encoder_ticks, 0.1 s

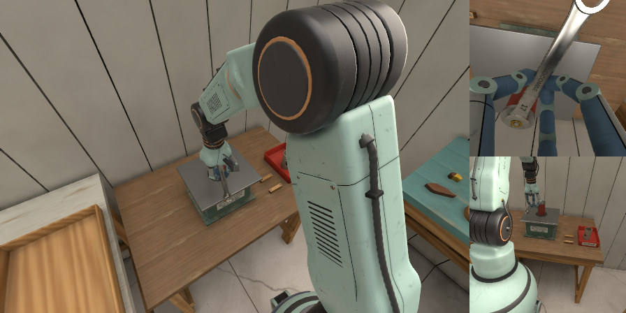R joints -2 18 108 -4 44 -67, 455 2 269, 3 -4 -100, 32 95 -3, 9, tips 0 -26 146, 5 2 145, -5 2 145. Torso joints 271. Base. Camera 43 170 821, 60 -34 -73, -49 -87 0
2029,2257,3274,2004,2551,1288,9,0,-26,146,5,2,145,-5,2,145,271,0,0,2048

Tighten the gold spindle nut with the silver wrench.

2012,2266,3258,2004,2559,1384,15,0,-4,136,-19,-11,126,18,-11,126,271,0,0,2048
